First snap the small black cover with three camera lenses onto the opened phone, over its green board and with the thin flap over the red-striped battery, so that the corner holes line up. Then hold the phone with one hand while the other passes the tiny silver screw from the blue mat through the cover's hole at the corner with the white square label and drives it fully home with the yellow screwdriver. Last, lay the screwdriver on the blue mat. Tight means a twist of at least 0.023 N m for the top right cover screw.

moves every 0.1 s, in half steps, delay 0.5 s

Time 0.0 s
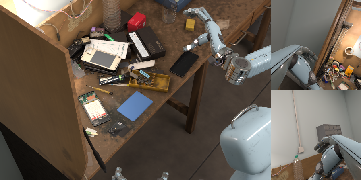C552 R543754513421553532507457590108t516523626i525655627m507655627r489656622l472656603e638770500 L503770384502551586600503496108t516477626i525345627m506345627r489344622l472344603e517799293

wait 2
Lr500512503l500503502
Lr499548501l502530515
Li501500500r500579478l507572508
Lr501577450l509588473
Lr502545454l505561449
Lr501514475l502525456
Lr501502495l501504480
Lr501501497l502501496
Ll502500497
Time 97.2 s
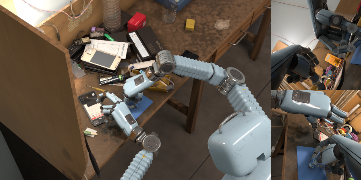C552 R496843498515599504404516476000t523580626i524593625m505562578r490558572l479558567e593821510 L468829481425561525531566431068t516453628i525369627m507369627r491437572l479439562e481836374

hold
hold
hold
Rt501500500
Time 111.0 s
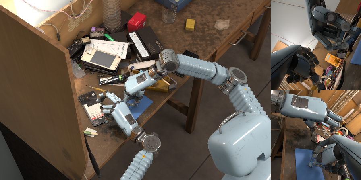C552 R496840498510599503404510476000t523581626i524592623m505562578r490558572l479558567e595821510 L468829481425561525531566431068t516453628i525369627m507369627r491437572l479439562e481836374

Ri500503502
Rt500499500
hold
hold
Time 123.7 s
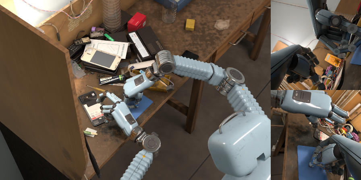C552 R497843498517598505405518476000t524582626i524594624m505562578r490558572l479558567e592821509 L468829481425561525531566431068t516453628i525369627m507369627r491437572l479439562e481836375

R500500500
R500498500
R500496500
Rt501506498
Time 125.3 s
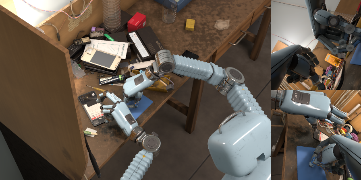C552 R496842498517598505405518476000t523583625i524594624m505562578r490558572l479558567e592820509 L468830481425561525531566431068t516453628i525369627m507369627r491437572l479439562e481836375

R501494498497492507500
R501496498i498492496
hold
hold
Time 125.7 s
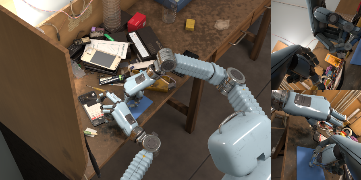C552 R497841498512599504405513470000t524582626i524593624m505562578r490558572l479558567e593821510 L469830481425561525530566431068t516453628i525369627m507369627r491437572l479439562e481836375

Rt501491502i501508503
Rt501483504
Rt501483504
Rt501495501i500504502
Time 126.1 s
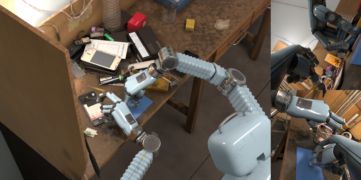C552 R497840498508600503406508466000t524583626i524594623m505562578r490558572l479558567e594823510 L468830481425561525531566431068t516453628i525369627m507369627r491437572l479439562e481836375

Rt501501500
Rt500498500
hold
Rt499496500
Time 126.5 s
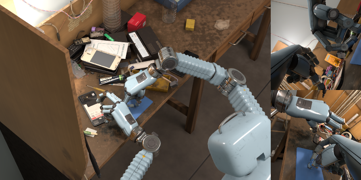C552 R497840498508600503406508466000t525573628i525600626m505562578r490558572l479558567e594823510 L468830481425561525531566431068t516453628i525369627m507369627r491437572l479439562e481836375

Rt500502499
Rt500502500
Rt500502500
Rt500502500
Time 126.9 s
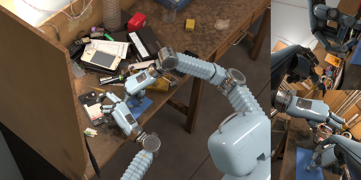C552 R497840498508600503406509466000t525568629i524602627m505562578r490558572l479558567e594823510 L468830481425561525531566431068t516453628i525369627m507369627r491437572l479439562e481836375

Ri500491497
hold
Ri499492498
Ri499496500
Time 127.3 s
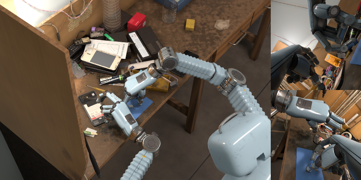C552 R496840498508600503406508466000t525568629i524603627m505562578r490558572l479558567e594823510 L468830481425561525531566431068t516453628i525369627m507369627r491437572l479439562e481836375

hold
Ri500499500
hold
hold
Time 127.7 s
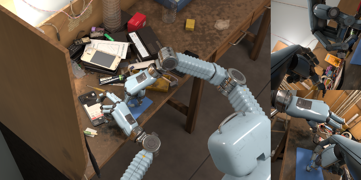C552 R496840498508600503406508466000t525569629i525595625m505562578r490558572l479558567e594823510 L468830481425561525531566431068t516453628i525369627m507369627r491437572l479439562e481836375

Rt500499500
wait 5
Rt500501500
hold
Rt497506499
Rt497506499
Rt498506499
Rt500507498
Rt501508498
hold
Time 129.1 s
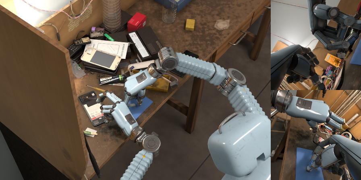C552 R496840498508600503406508466000t525569629i524592625m505562578r490558572l479558567e594823510 L468830481425561525531566431068t516453628i525369627m507369627r491437572l479439562e481836375

hold
hold
hold
hold
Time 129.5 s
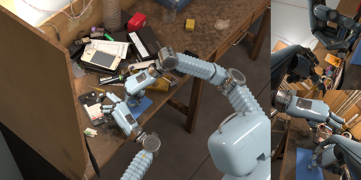C552 R496840498508600503406508466000t523576628i524592625m505562578r490558572l479558567e594823510 L468830481425561525531566431068t516453628i525369627m507369627r491437572l479439562e481836375

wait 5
R500502503
R499506504
R498508506
R497506503
R499506502
hold
R503504500e506496502
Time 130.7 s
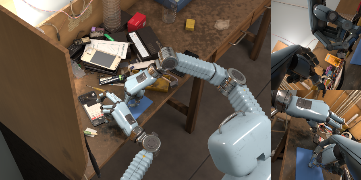C552 R496840498508600503406509466000t523580626i524593625m505562578r490558572l479558567e594823510 L468830481425561525531566431068t516453628i525369627m507369627r491437572l479439562e481836375

R501504498
hold
hold
hold
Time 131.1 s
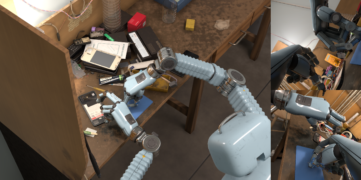C552 R496842499508600503406508466000t523580626i524593625m505562578r490558572l479558567e594824510 L468830481425561525531566431068t516453628i525369627m507369627r491437572l479439562e481836375

R500500500503500497500
R498502499502500494500
R498502499502500494500
R498502499502500494500t499502499
R500500500
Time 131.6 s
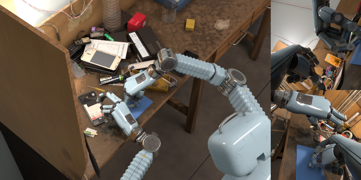C552 R496843499508600503406509466000t523580626i524593625m505562578r490558572l479558567e594823510 L469830481425561525531566431068t516453628i525369627m507369627r491437572l479439562e481836375

R503500500501500498500
Rt500506498
R502500501
Rt500504499
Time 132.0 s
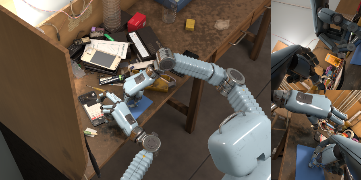C552 R496843499511599504407512466000t524580626i524593625m505562578r490558572l479558567e592822509 L469830481425561525531566431068t516453628i525369627m507369627r491437572l479439562e481836375

Rt500501500
R502500501
hold
Rt500501500
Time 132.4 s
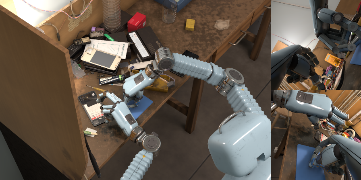C552 R496843499513599505407514466000t523581626i524594625m505562578r490558572l479558567e592821509 L468830481425561525531566431068t516453628i525369627m507369627r491437572l479439562e481836375

hold
hold
hold
R504500501
hold
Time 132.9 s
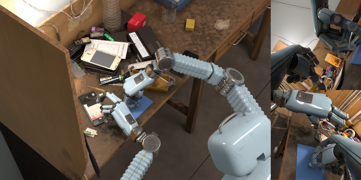C552 R496843499513599505407514466000t523581626i524594625m505562578r490558572l479558567e592821509 L468830481425561525531566431068t516453628i525369627m507369627r491437572l479439562e481836375

R502500501
hold
R502500501
hold
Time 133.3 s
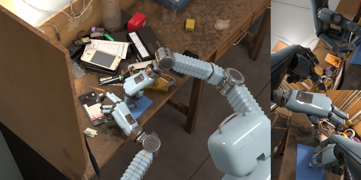C552 R496843499513599505407514466000t523581626i524594625m505562578r490558572l479558567e592821509 L468830481425561525531566431068t516453628i525369627m507369627r491437572l479439562e481836375

hold
hold
hold
hold
R498500499
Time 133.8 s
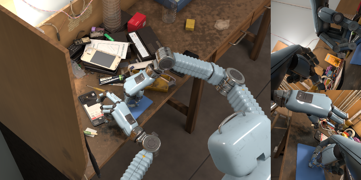C552 R497843499513599505407514466000t523581626i524594625m505562578r490558572l479558567e592822509 L469830481425561525531566431068t516453628i525369627m507369627r491437572l479439562e481836375

R497500497
R497500497
R496500499
hold
R500500497
Rt499501500
R500500497
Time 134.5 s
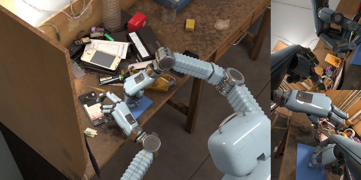C552 R496843499513599505407514466000t523580626i524594625m505562578r490558572l479558567e592821509 L469829481425561525531566431068t516453628i525369627m507369627r491437572l479439562e481836375

R501500496t500502499
Rt500503499
R503500500
Rt500502500
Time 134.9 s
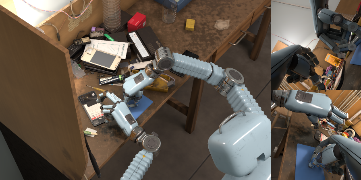C552 R496843499513599505407514466000t523580626i524594625m505562578r490558572l479558567e591821509 L469830481425561525531566431068t516453628i525369627m507369627r491437572l479439562e481836375

hold
hold
R503500500
hold
R503500500
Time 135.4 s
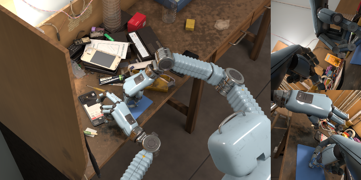C552 R496843499513599505407514466000t523581626i524594625m505562578r490558572l479558567e592822509 L468830481425561525531566431068t516453628i525369627m507369627r491437572l479439562e481836375

R502500501
R502500501
R503500500
hold
R502500501
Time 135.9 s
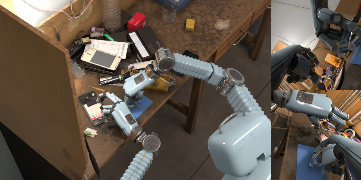C552 R496843499513599505407514466000t523581626i524594625m505562578r490558572l479558567e592822509 L468830481425561525531566431068t516453628i525369627m507369627r491437572l479439562e481836375

R502500501
R503500500
R503500500
R503500500
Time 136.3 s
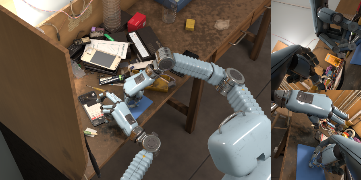C552 R497843499513599505407514466000t523581626i524594625m505562578r490558572l479558567e592822509 L468830481425561525531566431068t516453628i525369627m507369627r491437572l479439562e481836375

hold
R503500500
hold
hold
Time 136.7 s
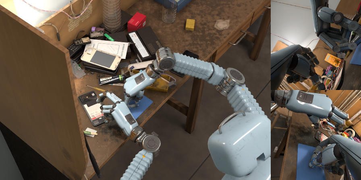C552 R497843499513599505407514466000t523581626i524594625m505562578r490558572l479558567e592822509 L469830481425561525531566431068t516453628i525369627m507369627r491437572l479439562e481836375

hold
R498500499
hold
R496500499
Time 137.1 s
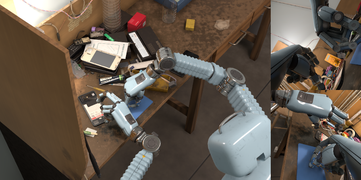C552 R497843499513599505407514466000t523581626i524594625m505562578r490558572l479558567e593822510 L468830481425561525531566431068t516453628i525369627m507369627r491437572l479439562e481836375

R494500498
R494500498
R496500499
R497500497
R497500497
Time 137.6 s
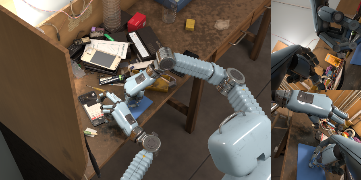C552 R497843499513599505407514466000t523580626i524594625m505562578r490558572l479558567e593822510 L469829481425561525531566431068t516453628i525369627m507369627r491437572l479439562e481836375

R498500496
Rt501503499
R503500497
Rt501502499
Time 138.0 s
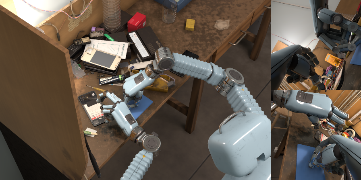C552 R496843499513599505407514466000t523580626i524594625m505562578r490558572l479558567e591822509 L469829481425561525531566431068t516453628i525369627m507369627r491437572l479439562e481836375

hold
R503500500t500501500
Rt500502499
R503500500
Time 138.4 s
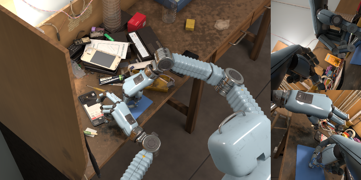C552 R496843498513599505407514466000t523580626i524594625m505562578r490558572l479558567e591822509 L468830481425561525531566431068t516453628i525369627m507369627r491437572l479439562e481836375

Rt500501500
Rt500503499
hold
Rt500501500
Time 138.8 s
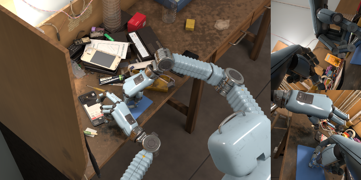C552 R496843498513599505407514466000t523581626i524594625m505562578r490558572l479558567e591822509 L468830481425561525531566431068t516453628i525369627m507369627r491437572l479439562e481836375

hold
hold
hold
R503500500
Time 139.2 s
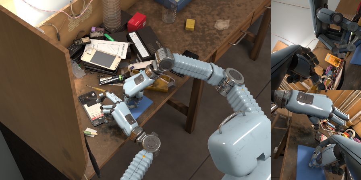C552 R496843498513599505407514466000t523581626i524594625m505562578r490558572l479558567e592822509 L468830481425561525531566431068t516453628i525369627m507369627r491437572l479439562e481836375

hold
R504500501
hold
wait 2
R502500501
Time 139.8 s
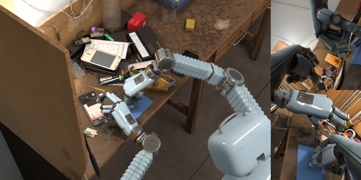C552 R496843498513599505407514466000t523581626i524594625m505562578r490558572l479558567e592822509 L468830481425561525531566431068t516453628i525369627m507369627r491437572l479439562e481836375

hold
R503500500
R503500500
hold
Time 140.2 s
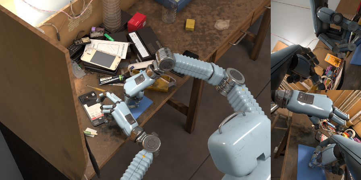C552 R497843498513599505407514466000t523581626i524594625m505562578r490558572l479558567e592822509 L469830481425561525531566431068t516453628i525369627m507369627r491437572l479439562e481836375

hold
hold
R502500501500508500500
R504500501500514500500
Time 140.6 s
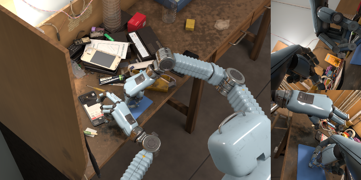C552 R497843499513599505407514466000t523581626i524594625m505562578r490558572l479558567e592822509 L468830481425561525531566431068t516453628i525369627m507369627r491437572l479439562e481836375

R504500501500516500500
R504500501500518500500
R504500501500518500500
R504500501500516500500
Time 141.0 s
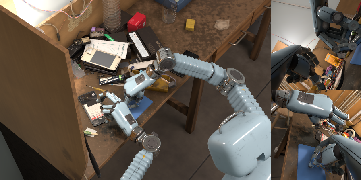C552 R497843499513599505407514466000t523581626i524594625m505562578r490558572l479558567e593822510 L468830481425561525531566431068t516453628i525369627m507369627r491437572l479439562e481836375

R504500501500516500500
R504500501500518500500
R504500501500518500500
R504500501502516501500
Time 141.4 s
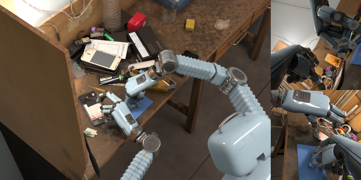C552 R498843499514599503404514478000t523581626i524594625m505562578r490558572l479558567e595821510 L468830481425561525531566431068t516453628i525369627m507369627r491437572l479439562e481836375

R504500501500516500500
R506500499500518500500
R506500499500518500500e509490502
R506500499500518500500
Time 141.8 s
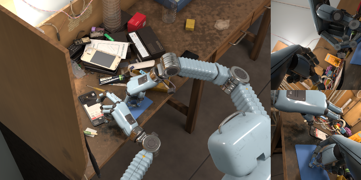C552 R499843499514599501401514491000t523581626i524594625m505562578r490558572l479558567e597821511 L468830481425561525531566431068t516453628i525369627m507369627r491437572l479439562e481836375

R504500501500516500500
R504500501500516500500
R504500498500518500500
R504498498500518500500
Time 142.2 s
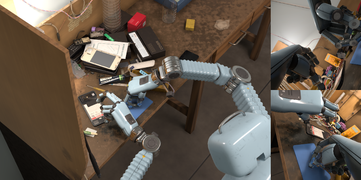C552 R499843499514599500401514504000t523581626i524594625m505562578r490558572l479558567e599820511 L468830481425561525531566431068t516453628i525369627m507369627r491437572l479439562e481836375

R504498498500516500500
R504500501502516501500
R506500499502516501500
R504498498500518500500
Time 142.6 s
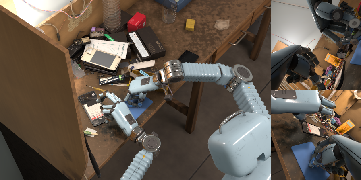C552 R500843500514599498402514517000t523581626i524594625m505562578r490558572l479558567e599819511 L468830481425561525531566431068t516453628i525369627m507369627r491437572l479439562e481836375

R504500498500518500500
R504500498500516500500
R506500499500516500500
R504498498500516500500
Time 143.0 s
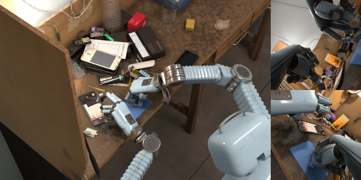C552 R501843499513599496406514530000t523580626i524594625m505562578r490558572l479558567e599818511 L468830481425561525531566431068t516453628i525369627m507369627r491437572l479439562e481836375

R503498500500510500500
hold
hold
hold
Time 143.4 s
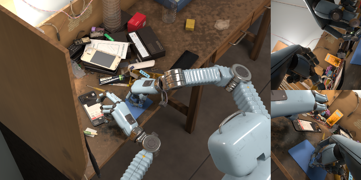C552 R502843499512599494410513542000t523580626i524594625m505562578r490558572l479558567e598818511 L468829481425561525531566431068t516453628i525369627m507369627r491437572l479439562e481836375

hold
R500498500501500498500
R498498499
R498496499
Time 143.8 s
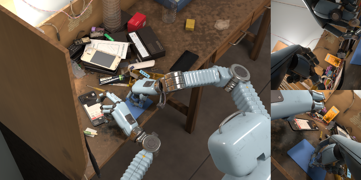C552 R503843499511599493414513549000t523580626i524594625m505562578r490558572l479558567e597818511 L468830481425561525531566431068t516453628i525369627m507369627r491437572l479439562e481836375

R498492499500496500500
R498490499500492500500
R500494497500484500500
R500496497499478502500
R500498497499474502500
R498498496500470500500
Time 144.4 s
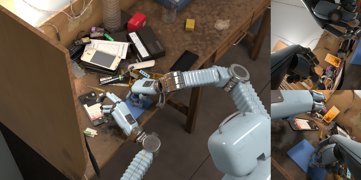C552 R502842499512599493414514549000t523580626i524594625m505562578r490558572l479558567e596817511 L468830481425561525531566431068t516453628i525369627m507369627r491437572l479439562e481836375

R498498496500470500500
R498498496500470500500
R498500496500470500500e509500502
R498500496500470500500
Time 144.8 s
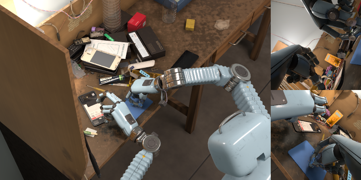C552 R502841499513599495409514539000t523580626i524594625m505562578r490558572l479558567e598817511 L468830481425561525531566431068t516453628i525369627m507369627r491437572l479439562e481836375

R498498496500470500500
R498498496499470502500
R498498496499470502500
R498500496500472500500
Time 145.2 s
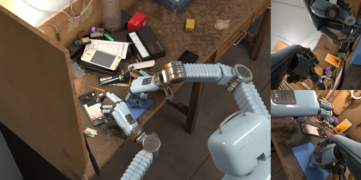C552 R501841498514599498402514517000t523580626i524594625m505562578r490558572l479558567e600818511 L469830481425561525531566431068t516453628i525369627m507369627r491437572l479439562e481836375

R499500494500472500500
R501498496500470500500
R500498497500470500500
R498498496500470500500
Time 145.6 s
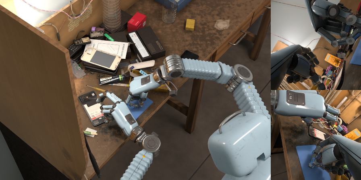C552 R501841498514599501401514494000t523580626i524594625m505562578r490558572l479558567e600819511 L468830481425561525531566431068t516453628i525369627m507369627r491437572l479439562e481836375

R498498496500470500500
R498498496500470500500
R499498494500472500500
R499498494500474500500
